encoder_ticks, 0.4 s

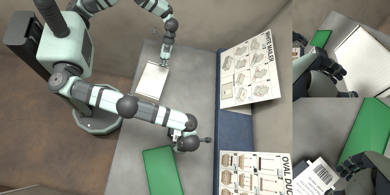R joints 109 26 20 30 66 -63 24, 588 -425 954, 17 61 -77, -19 -75 -64, 37, tips 12 15 104, 18 64 105, 3 64 105, -11 65 102. L joints 127 -6 -1 74 -56 -40 -55, 520 27 966, 1 3 -100, 19 98 3, 33, tips 13 -17 105, 17 -62 105, 4 -63 106, -11 -63 102. Torso joints 705. Base. Camera 371 -523 1744, 6 38 -92, 100 -3 5
3293,2339,2272,2394,2798,1327,2316,37,12,15,104,18,64,105,3,64,105,-11,65,102,3488,1980,2039,2891,1408,1591,1427,33,13,-17,105,17,-62,105,4,-63,106,-11,-63,102,705,0,0,2048

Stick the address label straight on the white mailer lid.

3224,2333,2260,2347,2712,1307,2370,37,12,15,104,18,64,105,3,64,105,-11,64,102,3488,1980,2038,2891,1408,1591,1427,33,13,-16,105,17,-62,105,4,-63,106,-11,-63,102,705,0,0,2048
